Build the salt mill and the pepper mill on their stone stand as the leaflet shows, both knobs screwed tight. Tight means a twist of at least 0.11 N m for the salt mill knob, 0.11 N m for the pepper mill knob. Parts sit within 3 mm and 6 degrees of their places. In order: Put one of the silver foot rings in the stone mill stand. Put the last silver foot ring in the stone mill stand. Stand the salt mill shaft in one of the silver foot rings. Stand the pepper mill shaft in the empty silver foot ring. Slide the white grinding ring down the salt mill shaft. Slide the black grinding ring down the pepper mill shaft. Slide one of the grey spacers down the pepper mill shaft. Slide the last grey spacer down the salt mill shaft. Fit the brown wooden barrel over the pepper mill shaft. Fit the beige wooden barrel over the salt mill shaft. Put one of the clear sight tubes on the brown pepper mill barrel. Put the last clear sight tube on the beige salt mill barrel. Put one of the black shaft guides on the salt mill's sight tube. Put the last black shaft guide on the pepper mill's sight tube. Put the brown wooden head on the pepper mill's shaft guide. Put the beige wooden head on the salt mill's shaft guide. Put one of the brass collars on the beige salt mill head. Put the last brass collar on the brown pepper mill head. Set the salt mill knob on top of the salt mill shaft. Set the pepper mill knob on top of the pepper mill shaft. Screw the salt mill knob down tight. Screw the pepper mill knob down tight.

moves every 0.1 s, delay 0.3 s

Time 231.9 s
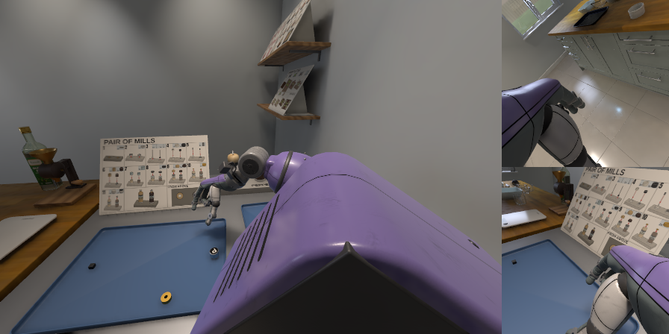C523 R466584354464586465430500572048t515504623i515589624m506544574r490540567e569559328 L409554123500600500596500471096t515512623i521394624m504394625r487393622e475564106 E427524

R489510464502482499500
R487513459502482499500
R488515461501486500500
R489518464501489500500
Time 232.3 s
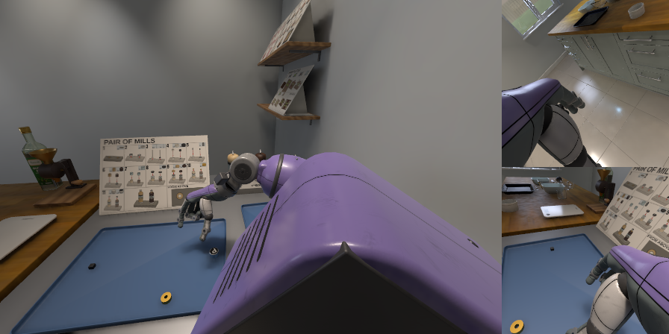C523 R462588339478588458412500548048t515504623i515589624m506544574r490540567e566558331 L409554123500600500596500471096t515512623i521394624m504394625r487393622e475564106 E427524

R492519471500493500500e493494506
R494518479500496500500e495494505
R496515487e495495504
R498510493
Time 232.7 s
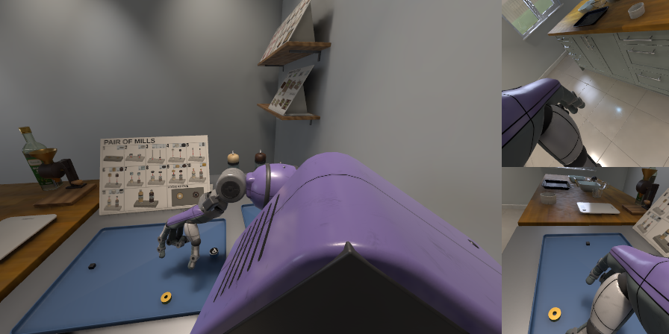C523 R458594325485589457406500533048t515504623i515589624m506544574r490540567e563557334 L409554123500600500596500471096t515512623i521394624m504394625r487393622e475564106 E427524

R499505497
R500502499
hold
hold
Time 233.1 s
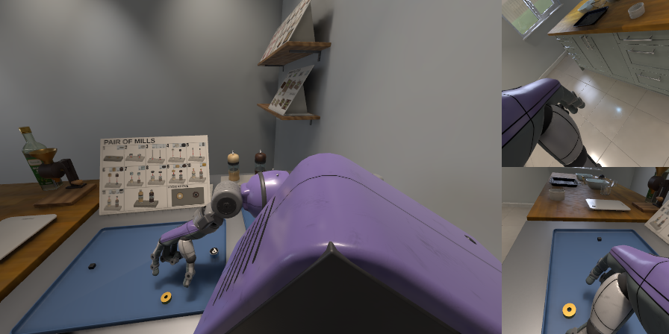C523 R456600320486589456405500531048t515504623i515589624m506544574r490540567e561554336 L409555123500600500596500471096t515512623i521394624m504394625r487393622e475564106 E427524

R500501500i500499499
R499503499t500504495i500494490
R498505498t501510487i501489483
R498507497t501511484i501490485
R498510496t501511487i501490492
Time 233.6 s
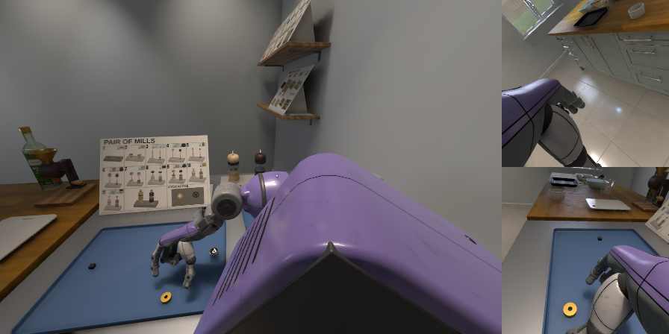C523 R456601319486589456405500531045t515505623i515586622m506544574r490540567e561554336 L409554123500600500596500471096t515512623i521394624m504394625r487393622e475564106 E427524

R498513495t500510494i500497499
R497513495t500503498i501495500
R497513494t500504500
R497512495
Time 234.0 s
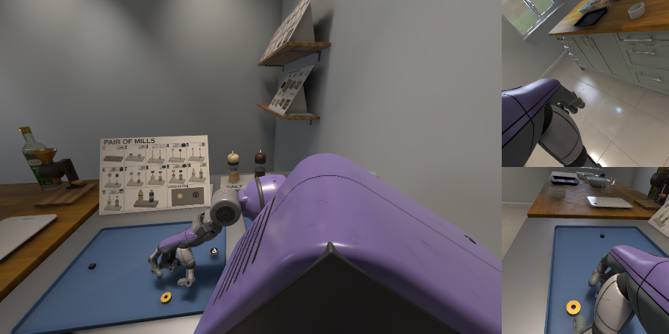C523 R455605318486589456405500531025t517519607i516573608m506544574r490540567e559554337 L409554123500600500596500471096t515512623i521394624m504394625r487393622e475564106 E427524

R498511495
R499509496t500499499i500498499r500500499
R499507496t500502499i500495499m500500498r500500497
R499506497t500499500i500499500m500500499r500500499
